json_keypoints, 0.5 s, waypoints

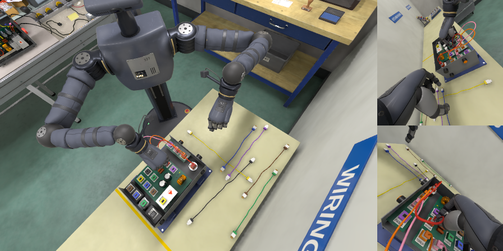R 532 -38 133, 1 4 -100, 79 62 3, 0, tips 15 41 126, 16 55 126, 7 45 63, -10 43 56, -22 42 51. L 473 219 210, 2 6 -100, -68 73 3, 32, tips 15 -14 124, 15 -80 126, 6 -44 74, -10 -40 66, -22 -39 59. Base. Camera 762 62 862, -44 6 -90, 30 95 -8
{"right": {"points": [530.8, -42.9, 252.8, 524.2, -44.1, 132.6, 539.9, -31.7, 133.3], "thumb": [15.3, 41.1, 125.7], "index": [16.0, 55.3, 126.1], "middle": [6.6, 45.1, 62.6], "ring": [-10.5, 42.6, 55.6], "little": [-22.1, 42.0, 50.9]}, "left": {"points": [471.0, 211.4, 330.1, 455.4, 237.7, 211.1, 491.1, 199.5, 209.5], "thumb": [14.8, -14.4, 124.2], "index": [14.9, -79.5, 125.5], "middle": [6.3, -43.7, 74.0], "ring": [-9.8, -40.4, 66.1], "little": [-21.6, -38.9, 59.4]}, "base": [0.0, 0.0, 0.000]}

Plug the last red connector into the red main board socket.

{"right": {"points": [530.2, -44.6, 230.2, 523.4, -46.4, 110.0, 539.1, -34.0, 110.6], "thumb": [16.2, 57.1, 120.4], "index": [18.0, 41.2, 120.9], "middle": [6.6, 45.0, 62.4], "ring": [-10.7, 42.7, 55.5], "little": [-21.7, 42.0, 50.9]}, "left": {"points": [471.6, 259.8, 281.8, 450.6, 291.4, 165.0, 497.5, 268.3, 162.0], "thumb": [14.9, -14.5, 124.2], "index": [15.4, -79.7, 125.0], "middle": [6.3, -43.6, 73.4], "ring": [-9.9, -40.1, 65.7], "little": [-21.2, -39.3, 59.1]}}
